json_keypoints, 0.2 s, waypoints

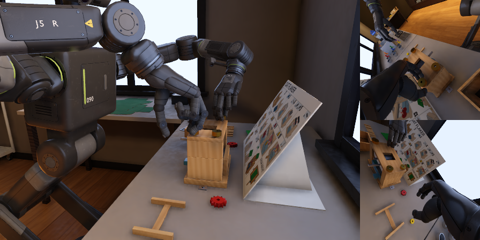R 447 -245 221, 0 0 -100, 85 53 0, 40, tips 15 19 124, 24 74 125, 6 74 125, -10 40 66, -21 39 59. L 510 85 168, 0 1 -100, 32 95 1, 30, tips 15 -24 125, 23 -69 125, 7 -69 125, -10 -40 63, -21 -40 57. Base. Camera 573 -701 377, -25 93 -28, 97 25 -2
{"right": {"points": [447.2, -244.7, 341.4, 421.8, -260.2, 221.3, 472.4, -228.9, 221.4], "thumb": [14.6, 19.4, 124.5], "index": [23.7, 73.9, 125.4], "middle": [6.0, 73.9, 124.8], "ring": [-9.8, 40.2, 66.1], "little": [-21.0, 39.1, 59.3]}, "left": {"points": [509.9, 83.8, 288.2, 517.9, 108.3, 168.3, 502.0, 60.8, 168.0], "thumb": [15.0, -24.2, 124.7], "index": [23.4, -69.2, 125.5], "middle": [6.7, -69.3, 125.0], "ring": [-9.7, -40.1, 63.3], "little": [-21.4, -39.7, 56.7]}, "base": [0.0, 0.0, 0.000]}

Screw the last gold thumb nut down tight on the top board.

{"right": {"points": [446.5, -245.9, 340.7, 421.7, -261.0, 220.5, 472.5, -229.6, 221.0], "thumb": [14.3, 19.1, 124.8], "index": [23.6, 74.1, 125.4], "middle": [5.5, 74.2, 124.7], "ring": [-9.9, 40.2, 65.9], "little": [-21.7, 38.8, 59.5]}, "left": {"points": [508.8, 84.5, 288.6, 504.5, 109.1, 168.6, 513.8, 59.6, 168.7], "thumb": [14.7, -24.2, 124.7], "index": [23.4, -68.8, 125.5], "middle": [6.7, -69.2, 124.9], "ring": [-9.7, -40.4, 64.5], "little": [-21.5, -39.3, 58.1]}, "base": [-0.1, 0.1, 0.001]}
